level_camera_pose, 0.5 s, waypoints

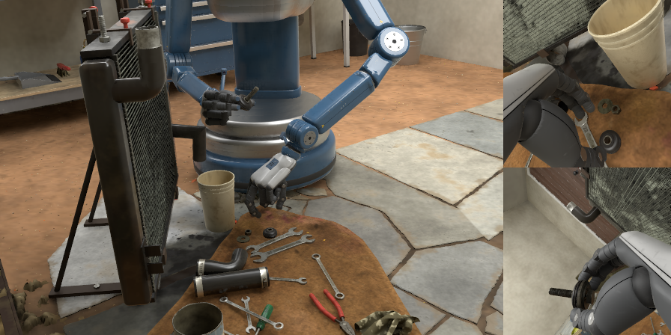R -55 455 1519, 75 -7 -66, -65 -26 -71, 44, tips 21 34 176, 33 100 178, 9 99 177, -14 61 79, -31 59 72. L 6 831 1547, 0 100 1, 89 0 45, 63, tips 22 -25 176, 34 -108 178, 9 -109 178, -14 -57 94, -30 -55 85. Camera 942, -2 40 91, 100 6 0
R486614630575493434435474429044t500500500i500500500m500500500r500500500l500500500 L501708637500600501589500545063t500500500i500500500m500500500r500500500l500500500

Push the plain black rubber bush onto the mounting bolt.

R486614630575493434435474429029t504541486i497479494m500480493r500500499l501500501 L502715637500600501589500545063r500500499
